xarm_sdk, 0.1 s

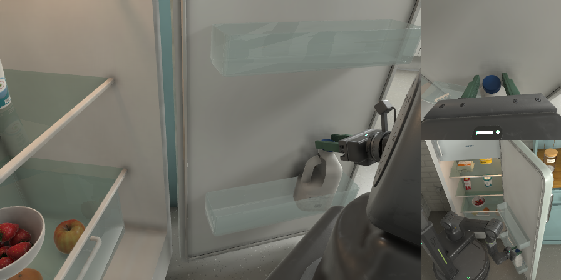R 310 -473 69, 88 -21 -42, -23 -97 0, 51. Camera 92 201 469, 58 -61 -54, -71 -70 3
arm.set_servo_cartesian([309.8, -472.9, 69.4, 179.9, -65.3, -13.4])
arm.set_gripper_position(393)

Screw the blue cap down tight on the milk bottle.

arm.set_servo_cartesian([308.4, -474.1, 69.9, 180.0, -65.4, 5.9])
